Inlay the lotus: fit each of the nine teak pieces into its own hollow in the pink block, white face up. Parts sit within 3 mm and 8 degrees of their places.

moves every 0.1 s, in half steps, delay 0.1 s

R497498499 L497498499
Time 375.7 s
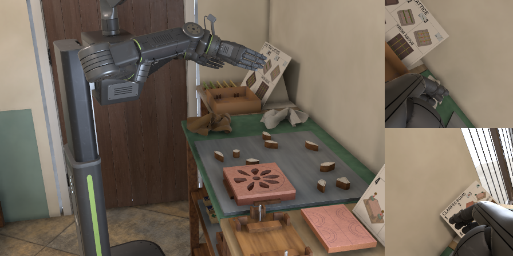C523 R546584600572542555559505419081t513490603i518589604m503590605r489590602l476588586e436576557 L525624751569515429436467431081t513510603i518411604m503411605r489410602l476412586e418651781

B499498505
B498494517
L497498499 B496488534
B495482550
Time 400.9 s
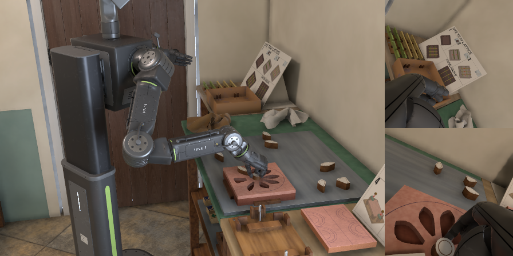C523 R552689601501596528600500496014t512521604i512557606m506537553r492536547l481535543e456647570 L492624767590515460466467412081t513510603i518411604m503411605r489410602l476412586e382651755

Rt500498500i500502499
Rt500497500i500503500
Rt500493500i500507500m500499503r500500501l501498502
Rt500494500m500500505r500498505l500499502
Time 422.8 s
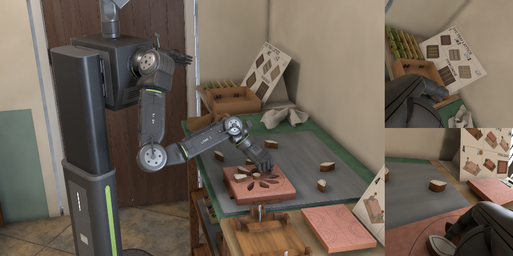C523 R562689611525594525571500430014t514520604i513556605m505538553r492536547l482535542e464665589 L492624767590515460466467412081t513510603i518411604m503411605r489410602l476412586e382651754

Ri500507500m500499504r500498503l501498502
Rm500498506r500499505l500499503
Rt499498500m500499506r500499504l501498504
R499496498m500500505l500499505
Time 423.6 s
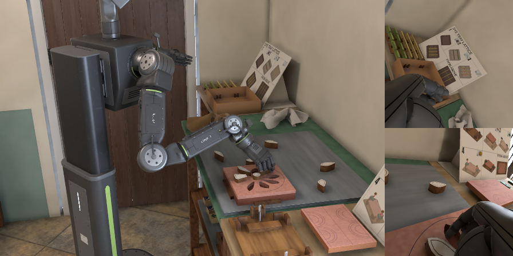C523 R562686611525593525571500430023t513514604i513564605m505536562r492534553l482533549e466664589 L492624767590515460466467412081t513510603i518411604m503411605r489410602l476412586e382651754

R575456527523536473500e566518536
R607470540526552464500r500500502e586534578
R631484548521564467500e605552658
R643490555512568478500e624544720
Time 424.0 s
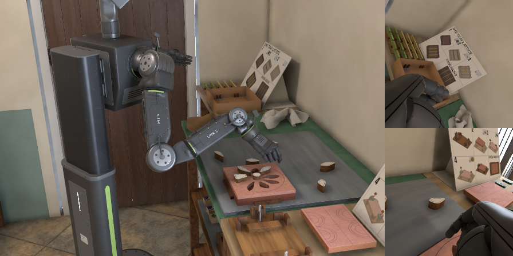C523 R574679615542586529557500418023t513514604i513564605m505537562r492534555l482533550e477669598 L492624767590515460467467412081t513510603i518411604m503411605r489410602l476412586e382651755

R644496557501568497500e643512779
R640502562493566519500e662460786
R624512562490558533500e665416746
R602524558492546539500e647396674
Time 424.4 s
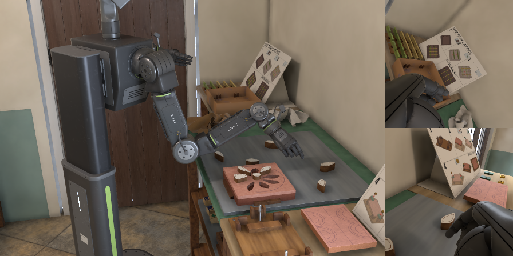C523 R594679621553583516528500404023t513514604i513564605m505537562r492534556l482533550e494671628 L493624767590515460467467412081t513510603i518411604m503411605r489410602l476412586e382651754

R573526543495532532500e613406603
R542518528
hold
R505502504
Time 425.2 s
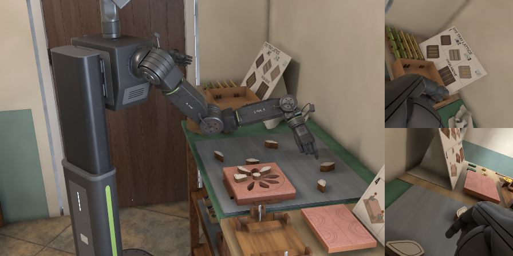C523 R608684628538593502506500400023t513514604i513564605m505537562r492534556l482533550e514656651 L492624767590515460467467412081t513510603i518411604m503411605r489410602l476412586e382651754

R547536503e544460502
R560552504
R557558506500500500500t500499500
R540550503
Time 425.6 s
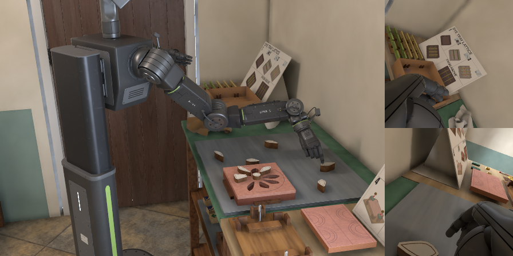C523 R615689629538593502506500400025t513513604i513566605m505537562r492534556l482533550e519652651 L492624767590515460467467412081t513510603i518411604m503411605r489410602l476412586e382651754

R522538500
hold
R500510500
hold
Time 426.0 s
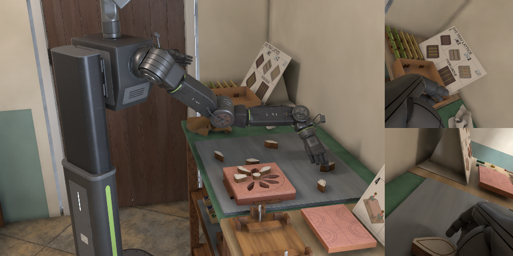C523 R619695629538593502506500400026t513513604i513566605m505537562r492534556l482533550e525647648 L492624767590515460467467412081t513510603i518411604m503411605r489410602l476412586e382651754

hold
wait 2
Rt500506500i500495500
Rt500511500i500489500
Rt500512500i500488500
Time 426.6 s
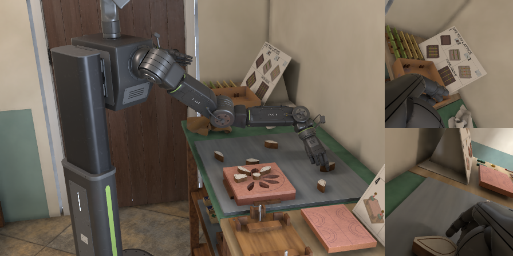C523 R619696629538593502506500400025t513514604i513565605m505537562r492534556l482533550e525647648 L492624767590515460467467412081t513510603i518411604m503411605r489410602l476412586e382651754

Rt500504499i500496499r500500499
Rt501507498i501493498m500500498r500500498l500500498
Rt501510497i501490497m500500497r500500497
R497484499
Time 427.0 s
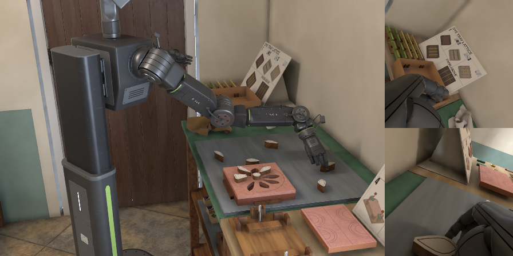C523 R619696629538593502506500400014t513521604i513558605m505537562r492534555l482533550e525647648 L492624767590515460466467412081t513510603i518411604m503411605r489410602l476412586e382651754

R497460499t501510498m500500497r500500498l501500498
R493436497500492500500m500500497r500500498e488500529
R487416492500480500500i502490498r500500498l501500498e476510537
R473420484500458500500m500500497r500500498l500500498
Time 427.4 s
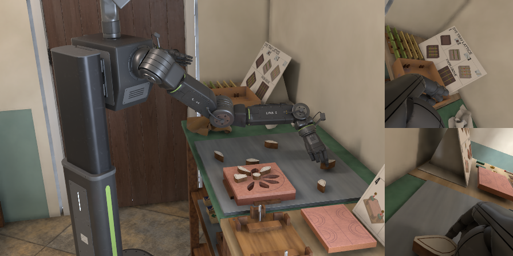C523 R619692629538593503506500400013t513522604i513557605m505537558r492534552l483533547e524648649 L493624767590515460467467412081t513510603i518411604m503411605r489410602l476412586e382651754

R456434473498432501500
R443456463498408501500t500510498m500500498r500500498l500500498e426574474
R435470459497394502500m500500498r500500498e426580438
R435480459497386499500e434574409
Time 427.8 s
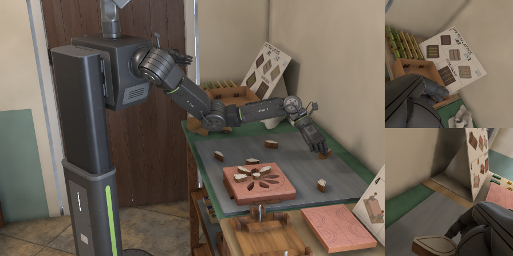C523 R614681627534593514534501406013t513522604i513557605m505537555r492534550l483533545e516654652 L492624768590515460466467412081t513510603i518411604m503411605r489410602l476412586e382651754

R434486462496382498500
R436490463496380498500m500501499r499501499l500501499
R436492463496380498500e467532364
R434492462499380498500e468514318
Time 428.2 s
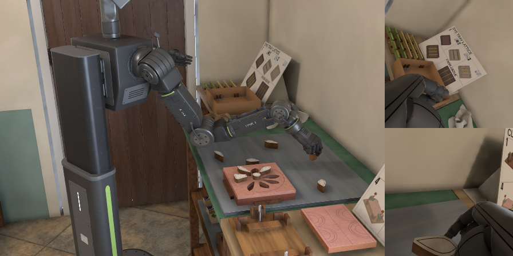C523 R604679621521594529581500442013t512522604i514557605m505537554r492534549l482533544e506665638 L492624767590515460466467412081t513510603i518411604m503411605r489410602l476412586e382651754

R434494462499380498500e469492287
R433496463500382500500t502510497r500501499l500501500e472464277
R431498464500382500500e482438292
R430498466501382502500e494416315
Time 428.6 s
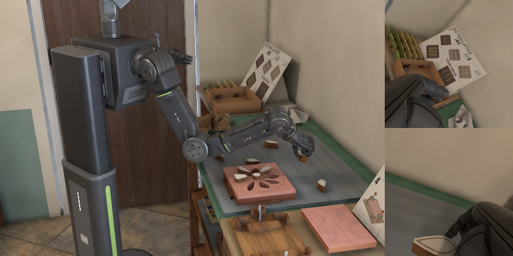C523 R594679616502594533600498500013t512522604i514557605m505538553r491534548l482534543e501666609 L492624767590515460466467412081t513510603i518411604m503411605r489410602l476412586e382651754

R430498466501382502500e506398336
R430498466501382502500e521380355
R432498465501384502500e534364376
R432498465503386501500e545350397
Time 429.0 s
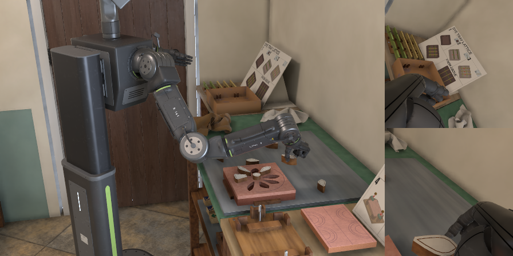C523 R583679611482595526581499559013t513522604i514557605m505538553r491535547l482535543e501653583 L492624767590515460466467412081t513510603i518411604m503411605r489410602l476412586e382651755

R434500464503386501500e557338422
R440504470503398501500e561348451
R452508474501418502500e557378477
R467514483501446502500e549412494
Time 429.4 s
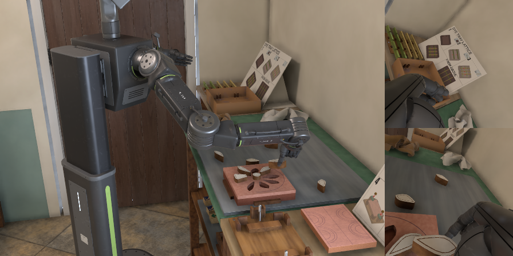C523 R573679605471595512533498594013t513522604i514557605m505538553r491535547l482535543e507630568 L493624767590515460466467412081t513510603i518411604m503411605r489410602l476412586e382651754

R481524489500470500500e537442502
R488528493500486500500e528462506
R493526497e522476507
R496518498e513484506
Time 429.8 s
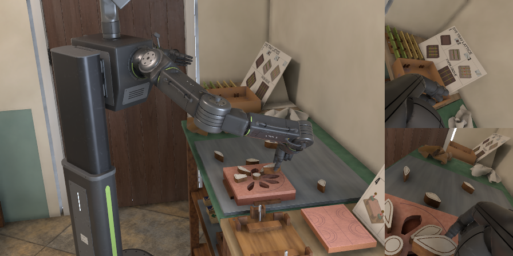C523 R569683603469595505510498599013t513522604i514557605m505538553r491535547l482535543e514619568 L493624767590515460467467412081t513510603i518411604m503411605r489410602l476412586e382651755

hold
hold
R497500499
hold
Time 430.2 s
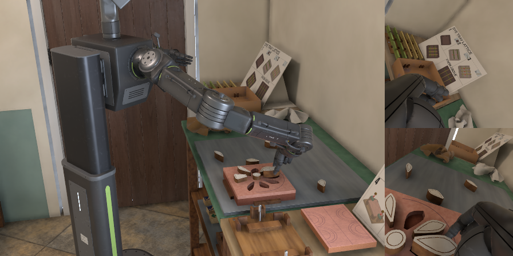C523 R569685603469595505509498600013t513522604i514557605m505538553r491535547l482535543e515617568 L493624767590515460467467412081t513510603i518411604m503411605r489410602l476412586e382651754

hold
hold
hold
hold
R496498501
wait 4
R497498502500504500500
R497500502501506502500
R497504502
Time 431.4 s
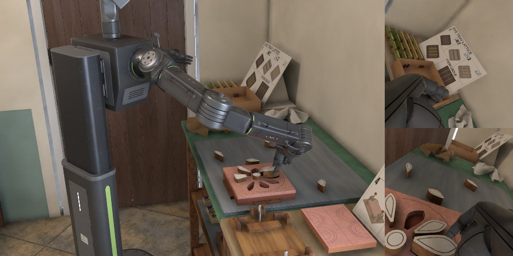C523 R568685603469595505511498599013t513522604i514557605m505538553r491535547l482535543e515617568 L493624767590515460467467412081t513510603i518411604m503411605r489410602l476412586e382651755

R497508502500504500500
R496508501
R493506500
R494508499499500503500
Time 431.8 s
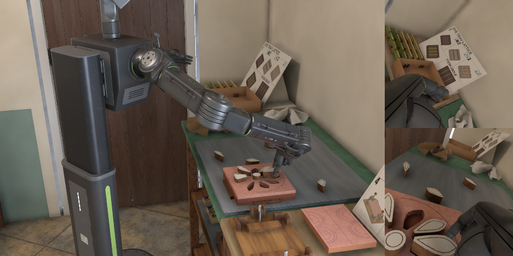C523 R568687604468595506512498599013t513522604i514557605m505538553r491535547l482535543e515617568 L493624767590515460467467412081t513510603i518411604m503411605r489410602l476412586e382651755

R497510499500500507500
R501512502499500510500
R501512502498500511500
R501508502498500508500
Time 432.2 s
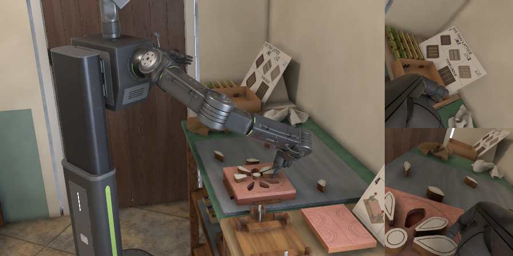C523 R568688604465593506512499599013t513522604i513557605m505538553r491535547l482535543e516618570 L493624767590515460467467412081t513510603i518411604m503411605r489410602l476412586e382651755

R500504500
hold
hold
hold
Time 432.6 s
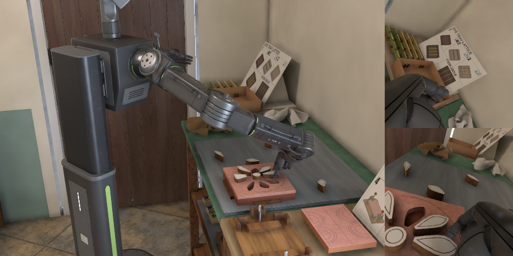C523 R568689604462592505512500599013t513522604i514557605m505538553r491535547l482535543e519618572 L493624767590515460467467412081t513510603i518411604m503411605r489410602l476412586e382651755

Rt502510498r500501499l500501499
Rt502508499i500492498
Rt501503499i500497499r500501500l501500500
Rt499500500i500501500r500499501l500499501
Rt500499500
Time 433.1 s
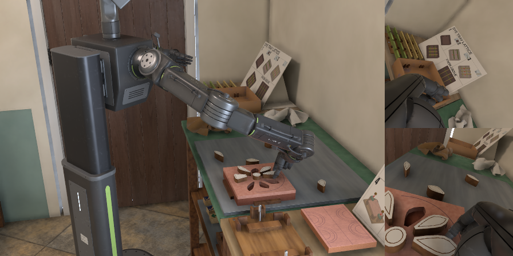C523 R569689604462592505512500599015t513521604i513557605m505538553r492536547l482535543e519618572 L493624767590515460467467412081t513510603i518411604m503411605r489410602l476412586e382651755

Rt500498500i501502500
Rt500498500i500502500
Rt500498500i500503500
Rm500499502r500500501l501500501
R497496499m500499505l500500502
R497478499t500499500i499501500m500499506r500499505l500499503
R496454501t500499500m500499506r500499504l501498503
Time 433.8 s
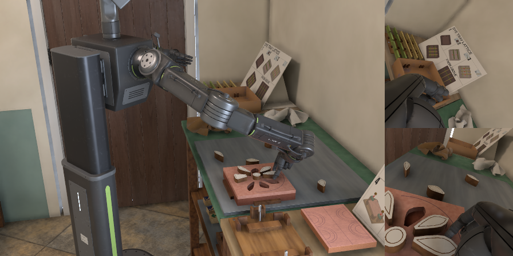C523 R569689604462592505512500599019t513518604i513561605m505537555r492535549l482534544e519618572 L493624767590515460467467412081t513510603i518411604m503411605r489410602l476412586e382651755

R495412510503502498500m500500504l501498503
R495374522508504495500m500500503r500500502e459476462
R495366539516510485500r500500502e448488457
R494378557524514478500l500500501
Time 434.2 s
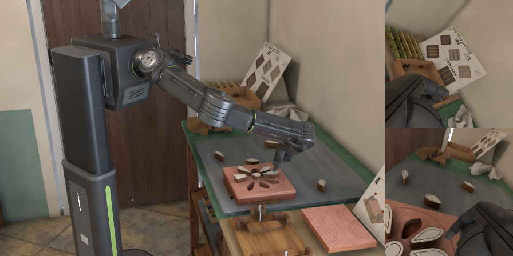C523 R569677606464593508514497599019t512517604i513562605m505536561r492534553l482532548e513615566 L493624767590515460466467412081t513510603i518411604m503411605r489410602l476412586e382651754

R492386572529520471500r500500502l500500501
R493382581533522469500
R492366586534524468500l500500501
R492352586536526467500e453544490
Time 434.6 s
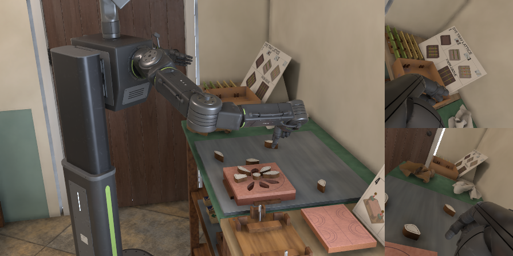C523 R568661615477595521520484597019t512517604i513562605m505536562r492534555l482532549e506617562 L492624767590515460466467412081t513510603i518411604m503411605r489410602l476412586e382651755

R490342588535526465500l500501501e463554502
R490336588535528465500e478552510
R491336589534528464500e493536512
R490340588532530465500e503516508
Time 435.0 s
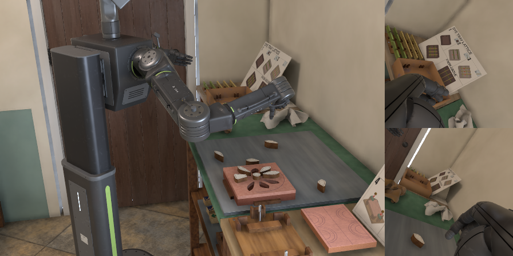C523 R569639629498592539528464589019t512517604i513562605m505536562r492534555l482533550e500624561 L492624767590515460466467412081t513510603i518411604m503411605r489410602l476412586e382651754

R491364575528526470500e508504505
R489394557522520476500e509498503
R492432536516512485500
hold
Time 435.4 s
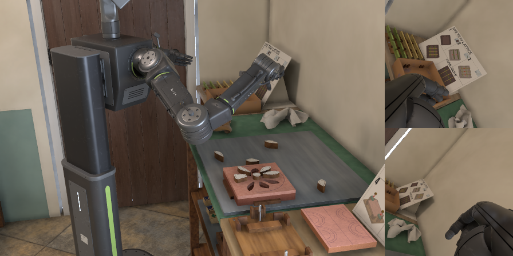C523 R568617641519585550533447578019t512517604i513562605m505536562r492534555l482533550e501625562 L493624767590515460467467412081t513510603i518411604m503411605r489410602l476412586e382651754

hold
hold
hold
hold
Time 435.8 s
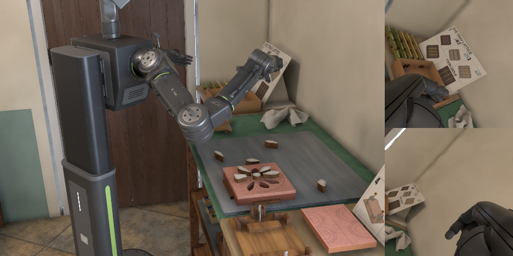C523 R568613643523582553533443575019t512517604i513562605m505536562r492534555l482533550e501625562 L493624767590515460467467412081t513510603i518411604m503411605r489410602l476412586e382651755

B500500499
B500498493
B500496485
B500494475
B500493466
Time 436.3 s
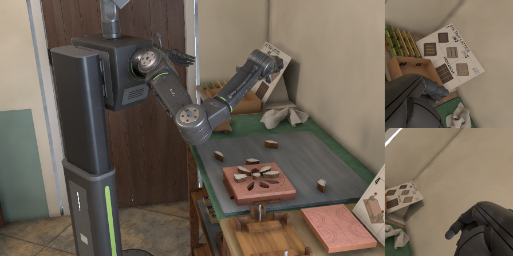C523 R568612639524582552535443574019t512517604i513562605m505536562r492534555l482533550e500625560 L496624765589515458464467413081t513510603i518411604m503411605r489410602l476412586e385651755

B500491458
R497498499 B499489450
B499487443
B499486436
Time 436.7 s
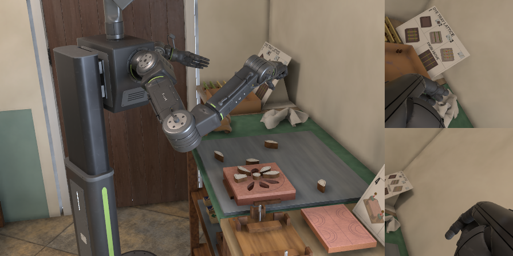C523 R568612613532582548545443568019t512517604i513562605m505536562r492534555l482533550e488625545 L516624749582515445451467419081t513510603i518411604m503411605r489410602l476412586e404651755

B499485430
B499483424
B499482420
B499482417
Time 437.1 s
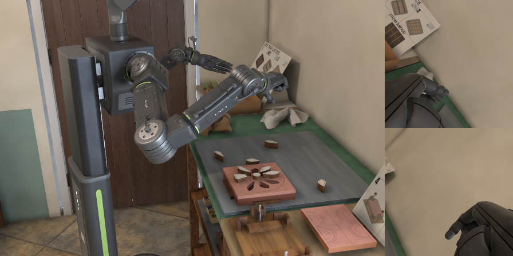C523 R563612583540582541557443559019t512517604i513562605m505536562r492534555l482533550e474625532 L536624725570515431438467429081t513510603i518411604m503411605r489410602l476412586e424651753

B498481415
B498481414
B498481413
B498481413
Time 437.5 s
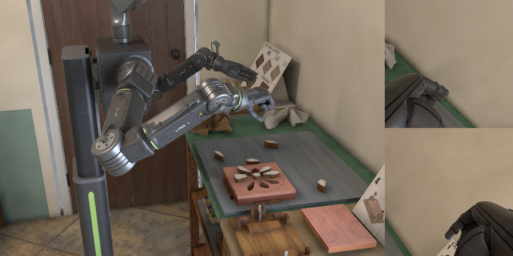C523 R547613543549582530570442543019t512517604i513562605m505536562r492534555l482533550e449625517 L555624688552515416422467447081t513510603i518411604m503411605r489410602l476412586e453651742

B499481415
B499482418
B499483421
B499483426
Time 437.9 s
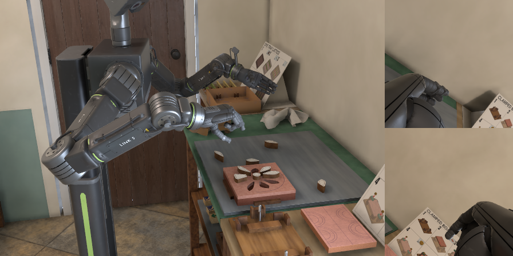C523 R519613507555582516579443523019t512517604i513562605m505536562r492534555l482533550e414625506 L566624644527515405411467469081t513510603i518411604m503411605r489410602l476412586e485651721

B499484431
B499486437
B499488443
B499489451
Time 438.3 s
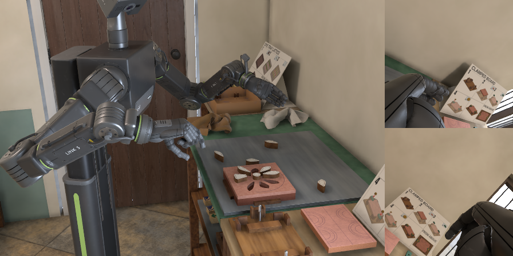C523 R497613488557582507581442510019t512517604i513562605m505536562r492534555l482533550e396625505 L566624616511515402407467484081t513510603i518411604m503411605r489410602l476412586e497651707

B499491459
B500493468
B500495476
B500497485
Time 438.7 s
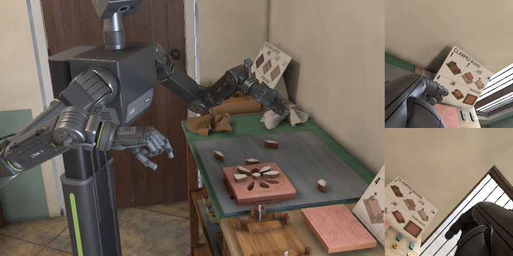C523 R480613477558582500582442500019t512517604i513562605m505536562r492534555l482533550e379625507 L563624596499515401406467495081t513510603i518411604m503411605r489410602l476412586e507651693

hold
hold
hold
hold
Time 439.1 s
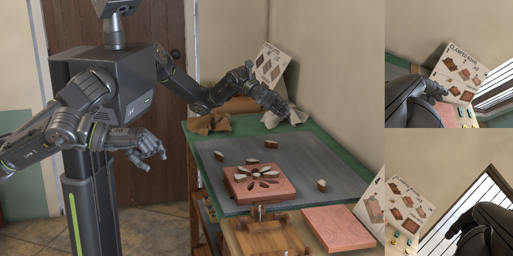C523 R478612477557582499582443499019t512517604i513562605m505536562r492534555l482533550e377625507 L563624595498515401406467497081t513510603i518411604m503411605r489410602l476412586e508651691

hold
hold
Li499500500m500507500r500502500
Li497500500m500525495r500521501l501508504
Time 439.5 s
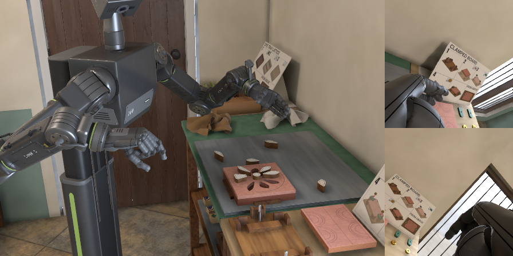C523 R478613477557582500582443499019t512517604i513562605m505536562r492534555l482533550e377625507 L563624594498515401406467496081t513510603i518411604m503412605r489410602l476412586e508651691

Li496500500m501545478r501546487l503534504
Li496500500m502544461r502551465l506553486
Lm501527463r502535454l505545465
Lm500509478l503523463
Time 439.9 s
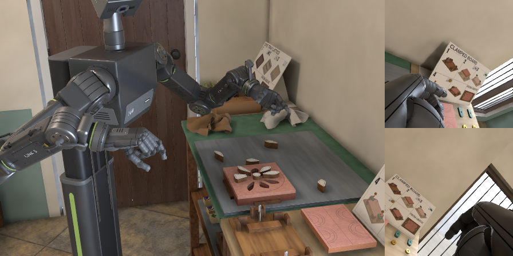C523 R478612477557582499582443499019t512517604i513562605m505536562r492534555l482533550e377625507 L563624595498515401406467496063t513510603i514412604m504459577r491461580l481457584e508651691

Lm501502492r501502488l500503477
Lr500500498l500500493
L496498501498502501500t500497501i500503501r500499498l500499496
L482494488493510504500t500492501i500509501
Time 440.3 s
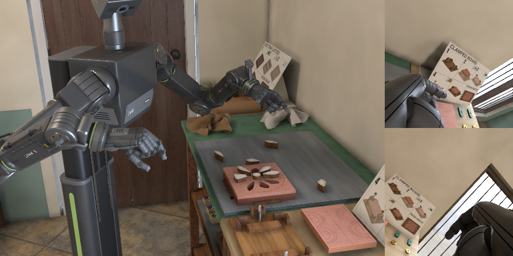C523 R478612477557582499582443499019t512517604i513562605m505536562r492534555l482533550e377625507 L563624595498515401406467497060t513510603i513413605m506464563r492467558l482468552e508651691

L462488467486522511500t500489501i500512501
L429476441470542524500t500488501i500510500r500500499
L402464423459558539500t500489500
L388450420447566554500t500489500i500506499
